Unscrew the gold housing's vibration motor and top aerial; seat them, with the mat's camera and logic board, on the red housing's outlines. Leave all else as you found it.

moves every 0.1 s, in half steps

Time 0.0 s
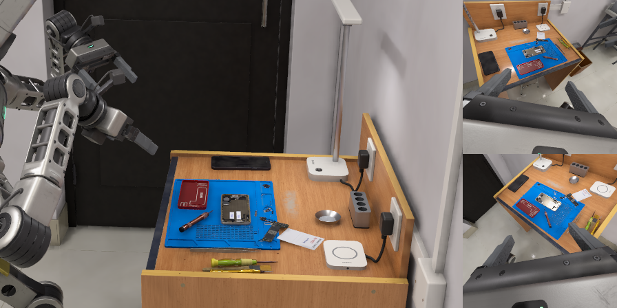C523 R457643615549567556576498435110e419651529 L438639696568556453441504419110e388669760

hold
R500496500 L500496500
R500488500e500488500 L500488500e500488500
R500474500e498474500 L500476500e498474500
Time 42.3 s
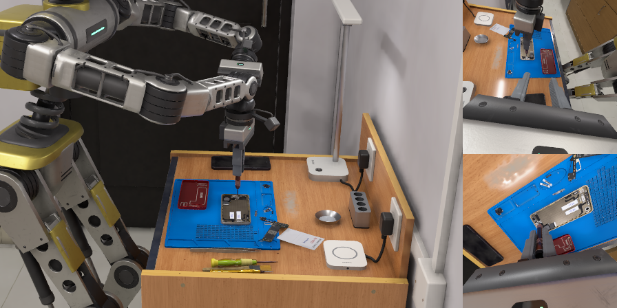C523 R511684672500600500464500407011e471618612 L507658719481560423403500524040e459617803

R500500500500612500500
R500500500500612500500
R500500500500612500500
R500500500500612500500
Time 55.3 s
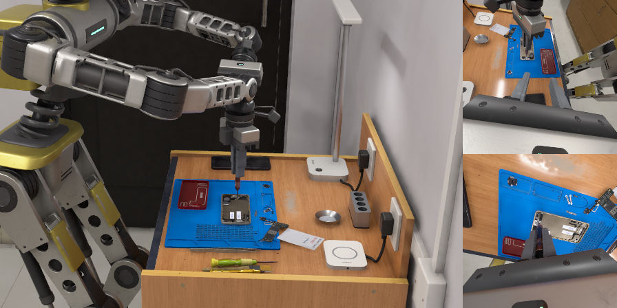C523 R511685672500600500556500417011e472616612 L507658719481560423403500524040e459617803

R500504500500386500500
R500504500500388500500
R500504500500388500500
R500504500500386500500
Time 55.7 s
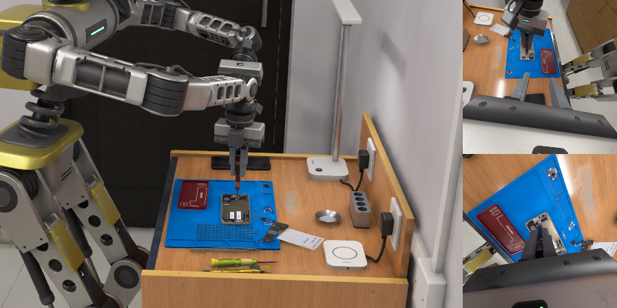C523 R511685671500600500597500474011e472614613 L507658719481560423403500524040e459617803

R500504500500386500500
R500504500500386500500
R500504500500386500500
R500504500500386500500
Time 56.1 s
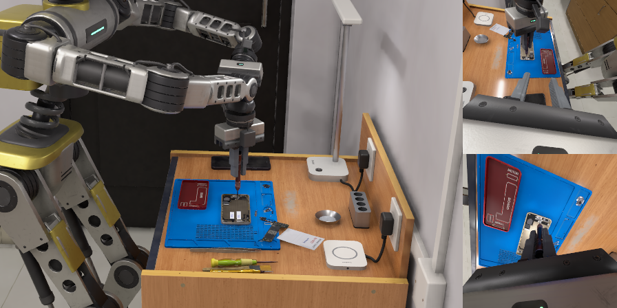C523 R512685671500600500578500562011e473613613 L507658719481560423403500524040e459617803

R500504500500386500500
R500504500500386500500
R500504500500386500500
R500504500500394500500
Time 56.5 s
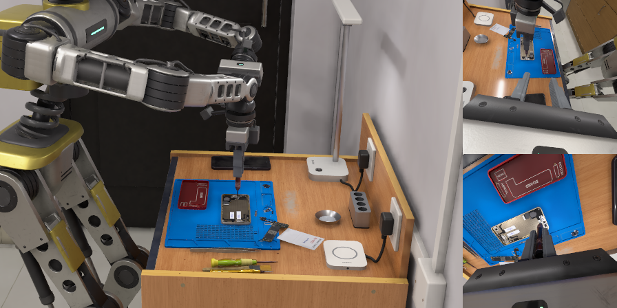C523 R512685672500600500507500600011e473612613 L507658719481560423403500524040e459617803

R500504500500432500500
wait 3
R500502500
R500500500
R500496500
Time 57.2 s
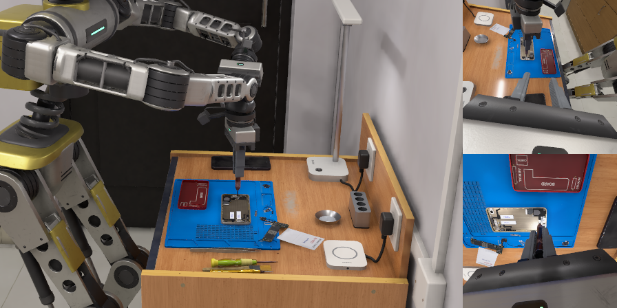C523 R512685672500600500477500597011e473612613 L507658719481560423403500524040e459617803

R500494500500506500500
R500494500500544500500
R500498500500588500500
R500500500500608500500
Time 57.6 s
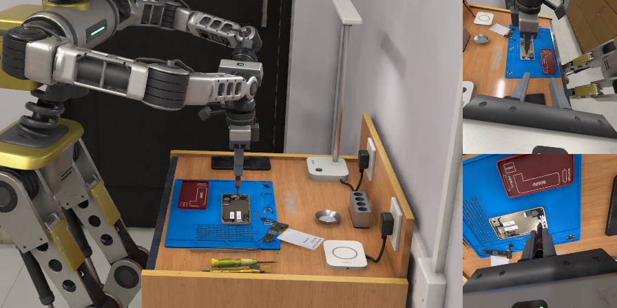C523 R512684672500600500510500600011e473612613 L507658719481560423403500524040e459617803

R500500500500612500500
R498500501500612500500
R498500501500612500500
R500500500500612500500
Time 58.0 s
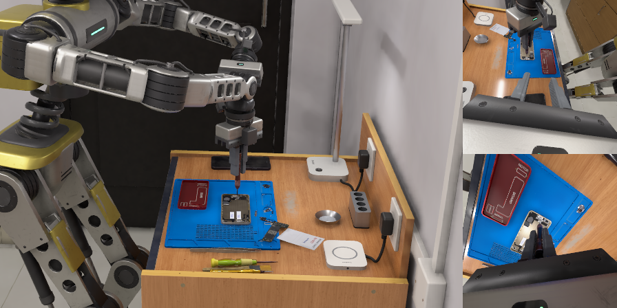C523 R511684672500600500580500560011e473613613 L507658719481560423403500524040e459617803

R500500500500612500500
R500500500500612500500
R500500500500612500500
R500500500500612500500
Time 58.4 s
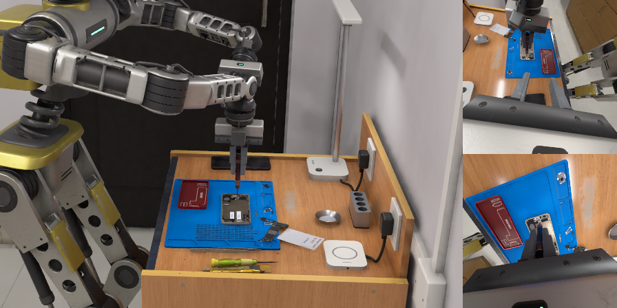C523 R511684672500600500598500482011e473614613 L507658719481560423403500524040e459617803

R500500500500612500500
R500500500500612500500
R500500500500612500500
R500500500500612500500
